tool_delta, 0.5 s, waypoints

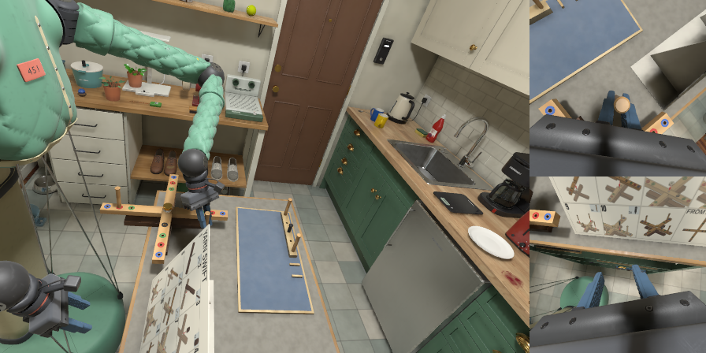R -272 735 370, 47 85 25, 48 0 -88, 50. L -44 713 702, 33 90 -29, -66 0 -75, 13. Camera 872, 12 57 82, 98 -21 0

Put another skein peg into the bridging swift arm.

R500500501 L440601483494499511487
